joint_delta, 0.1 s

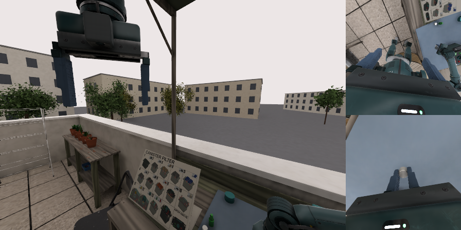R joints 39 94 -61 127 -102 70 -60, 295 -391 88, 0 0 -100, 100 10 0, 21. L joints 165 -3 -134 56 -10 111 -138, 352 20 607, 0 0 -100, 0 -100 0, 110. Torso joints 478. Base. Camera 118 -27 607, 95 -29 -14, -29 -96 0

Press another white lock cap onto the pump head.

R503506503498509502504479
